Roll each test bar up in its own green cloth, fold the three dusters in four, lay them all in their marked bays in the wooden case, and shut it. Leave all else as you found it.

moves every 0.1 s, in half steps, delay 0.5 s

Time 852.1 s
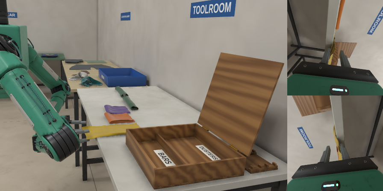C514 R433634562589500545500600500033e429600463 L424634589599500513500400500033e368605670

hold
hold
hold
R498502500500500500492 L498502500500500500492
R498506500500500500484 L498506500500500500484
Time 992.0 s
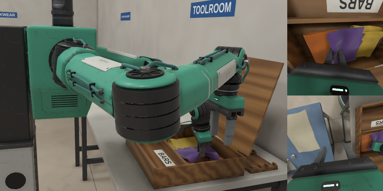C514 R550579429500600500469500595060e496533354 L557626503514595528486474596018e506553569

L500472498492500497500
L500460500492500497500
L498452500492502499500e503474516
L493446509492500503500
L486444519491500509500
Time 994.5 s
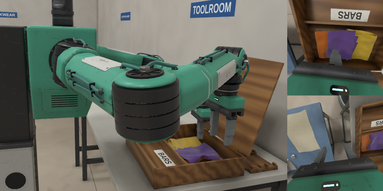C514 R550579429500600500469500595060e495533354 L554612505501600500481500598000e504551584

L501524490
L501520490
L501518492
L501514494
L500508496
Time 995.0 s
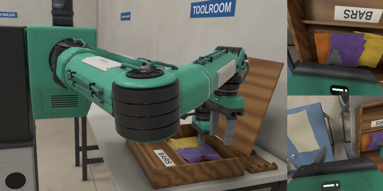C514 R550579429500600500469500595060e495533354 L555623502500600500479500598000e504558579

L498504496
L498500498
L498490500
L498478502e506484497
L496466502
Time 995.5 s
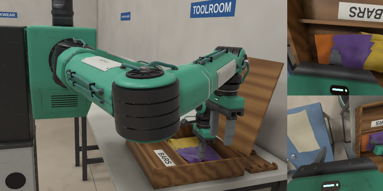C514 R550579429500600500469500595060e495533354 L556629499500600500479500598000e503561576

L496456504
L493446511
L492438519
L489428529
L487426533
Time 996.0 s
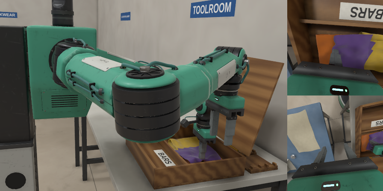C514 R550579429500600500469500595060e495532354 L556628498500600500479500598000e504560575

L487434533e501466530
L488450525e500472522
L493470515e501482510
hold
hold
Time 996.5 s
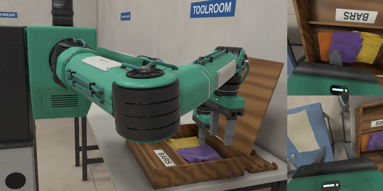C514 R550579429500600500469500595060e495532354 L555613502500600500479500598000e504553581

hold
L485514509
L474530518
L466542525
L462546527
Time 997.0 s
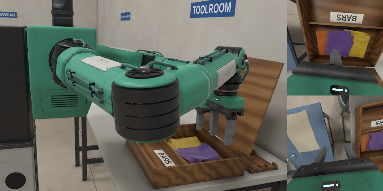C514 R550579429500600500469500595060e495533354 L553602507500600500479500598000e504547587

L464550525
L468550523
L476548518
L481546516
L487540513e493516507
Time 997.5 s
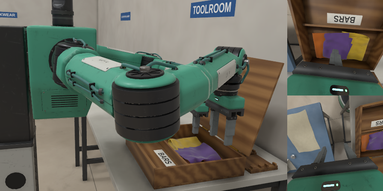C514 R550579429500600500469500595060e496533354 L549608510500600500479500598000e502550591

L489532509
L493516507
L496504502
hold
hold
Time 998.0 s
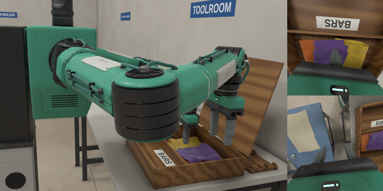C514 R550579429500600500469500595060e495533354 L542622516500600500479500598000e498558598

L498506500
L496516502
L496520502
L496518502
hold
hold
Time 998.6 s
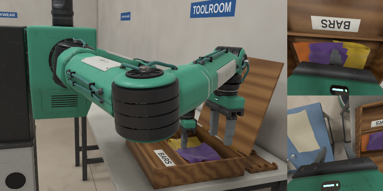C514 R550579429500600500469500595060e495533354 L541626517500600500479500598000e497560599

L498498502
hold
hold
hold
L498500502
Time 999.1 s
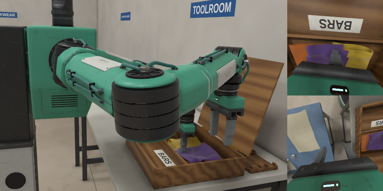C514 R550579429500600500469500595060e495533354 L540631517500600500479500598000e496562598

L499500506
L501500510
L505498516
L508498521
L506498522
L503498516
L501498508
hold
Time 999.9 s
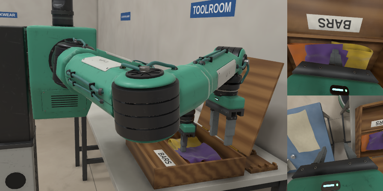C514 R550579429500600500469500595060e495533354 L541631518500600500480500598000e496562599

L498498502
hold
L496498500
L493496489
L488496479
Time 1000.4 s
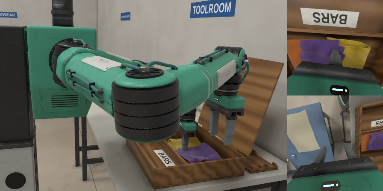C514 R550579429500600500469500595060e495533354 L543631522500600500480500598000e495562601

L488496475
L488496479
L491496487
L496498496
hold
hold
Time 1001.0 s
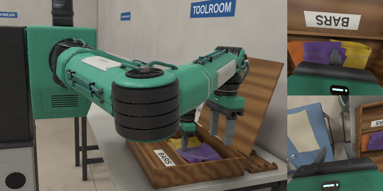C514 R550579429500600500469500595060e495533354 L541631519500600500480500598000e495562600

L498504502
L498510502
L498508500
L498502500
hold
hold
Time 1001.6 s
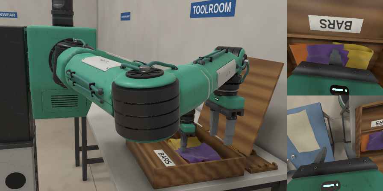C514 R550579429500600500469500595060e495533354 L540630517500600500480500598000e496563598

L496500502
L496502502
L498502500
hold
hold
hold
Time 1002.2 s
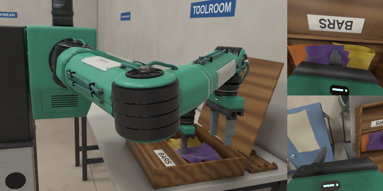C514 R550579429500600500469500595060e495533354 L541632517500600500480500598000e496564598

L501500508e502494500
L503500514
L506500520
L506500522
L506500520
L505500516
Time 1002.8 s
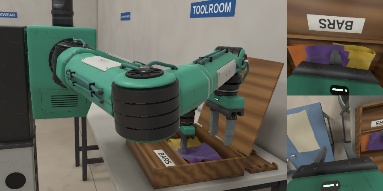C514 R550579429500600500469500595060e495533354 L541633517500600500480500598000e496564598

hold
hold
hold
hold
L496482502
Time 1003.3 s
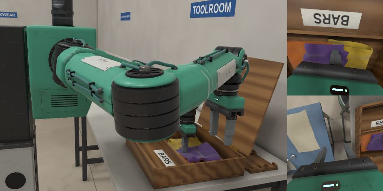C514 R550579429500600500469500595060e495532354 L542633521500600500480500598000e495563600

L494468501
L488472495
L481486490
L477492488
L477494488
L485496493
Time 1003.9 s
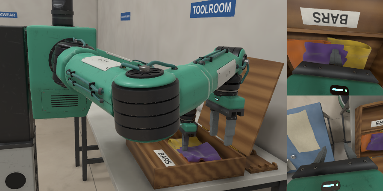C514 R550579429500600500469500595060e495532354 L543630522500600500479500598000e495562601

hold
hold
L493504509
L487510517
L486510519
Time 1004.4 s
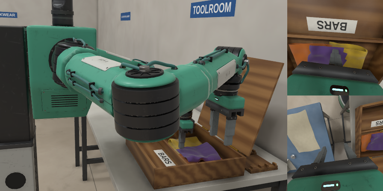C514 R550579429500600500469500595060e495532354 L538627519500600500479500598000e495561601

L487508517
L491504511
hold
L498498502
hold
L498500502
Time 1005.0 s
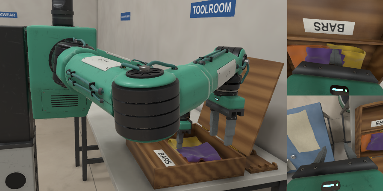C514 R550579429500600500469500595060e495532354 L536629521500600500480500598000e494562604

L498506502e504496496
L498512502
L498512502
L496510502
L497504506
L497500512
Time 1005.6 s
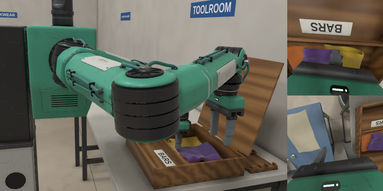C514 R550579429500600500469500595060e495532354 L536630523500600500479500598000e493562605

L498498518
L498498522
L498498522
L498498518
L499498510
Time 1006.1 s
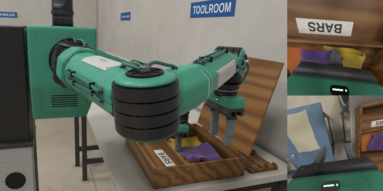C514 R550579429500600500469500595060e495532354 L536633523500600500480500598000e492563605

hold
hold
hold
L498484502
L498468502
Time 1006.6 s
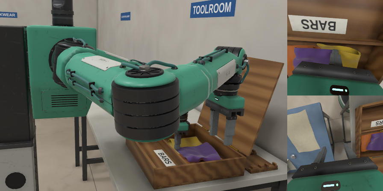C514 R550579429500600500469500595060e495532354 L536633528500600500480500598000e490563609

L498454502
L498448500
L506440499
L518430496e517460492
L530422493
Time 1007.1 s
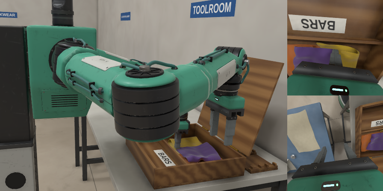C514 R550579429500600500469500595060e495532353 L536631529500600500479500598000e490562609

L539416490
L543416490
L545420490
L537434491
L528450494
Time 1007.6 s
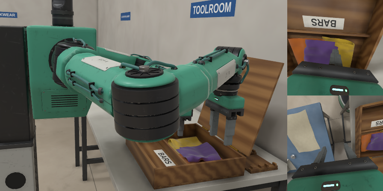C514 R550579429500600500469500595060e495533354 L539615528500600500479500598000e493555610

L514472497
L502490500
hold
hold
hold
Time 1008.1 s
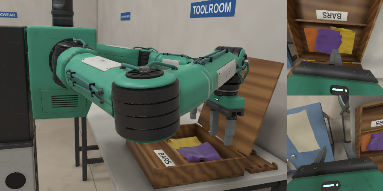C514 R550579429500600500469500595060e495533354 L550596525499600500479500598000e498544604

R497500512500494500503 L493500511500506500510
R496504524500486500504 L490500519500514500512e493496515
R495506533500480500500 L486498525500520500500e492492519
R493506537500476500500 L485498529500524500506
R493506539500474500500 L483498532500526500500
R494508541500472500503 L481500532500528500506
